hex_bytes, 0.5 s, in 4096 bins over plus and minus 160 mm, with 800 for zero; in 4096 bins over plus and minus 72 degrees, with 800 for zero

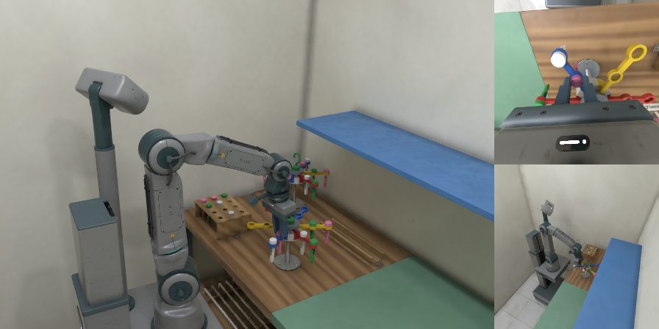R 125 771 1249, 11 99 6, -54 1 84, 21. Base. Camera 934, 1 40 92, 100 -3 0

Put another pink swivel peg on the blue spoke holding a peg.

800800800800800800AF4800800800
